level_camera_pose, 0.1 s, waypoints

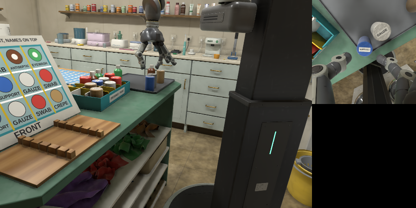R -19 171 1093, -1 100 0, 86 1 51, 56, tips 0 -40 175, 30 124 157, 0 39 178, -30 123 158. Base. Camera 1109, 2 33 95, 100 -5 0
R495543523499600500586501551056t500500500i500500500m500500500r500500500 B500500500

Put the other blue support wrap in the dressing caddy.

R496543524500600499586500551057m500499500r500502499
